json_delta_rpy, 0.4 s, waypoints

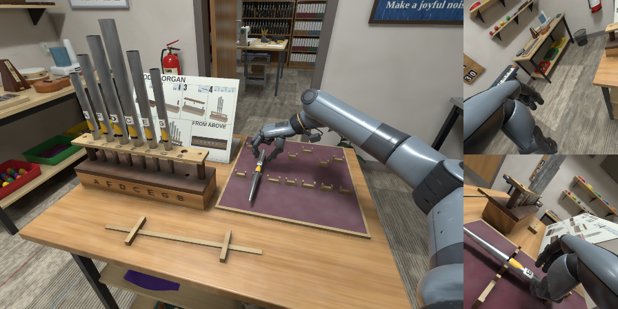R 652 -401 68, 17 20 -97, 62 74 26, 26, tips 17 26 123, 25 68 125, 6 68 124, -13 40 66. L 458 442 288, 1 0 -100, -95 -31 -1, 68, tips 17 -4 124, 27 -89 125, 6 -89 125, -13 -40 66. Base. Head -25 33. Camera 131 -38 474, 76 -36 -54, -43 -90 0

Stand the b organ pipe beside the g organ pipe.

{"right": {"position": {"x": 4.9, "y": 5.5, "z": -27.1}, "rotation": {"roll": 0.0, "pitch": -0.1, "yaw": 0.0}, "grip": 0.28, "thumb": {"thumb_x": -0.1, "thumb_y": -1.1, "thumb_z": 0.0}, "index": {"index_x": 0.1, "index_y": 0.2, "index_z": 0.0}, "middle": {"middle_x": 0.0, "middle_y": 0.8, "middle_z": 0.5}, "ring": {"ring_x": -0.2, "ring_y": -0.3, "ring_z": -0.3}}, "left": {"position": {"x": 0.0, "y": -0.1, "z": 0.0}, "thumb": {"thumb_x": 0.1, "thumb_y": 0.4, "thumb_z": 0.0}, "index": {"index_x": 0.4, "index_y": -0.6, "index_z": 0.0}, "middle": {"middle_x": 0.0, "middle_y": -0.4, "middle_z": -0.1}, "ring": {"ring_x": -0.2, "ring_y": 0.0, "ring_z": -0.5}}, "head": {"pan": 0.1, "tilt": 0.1}}
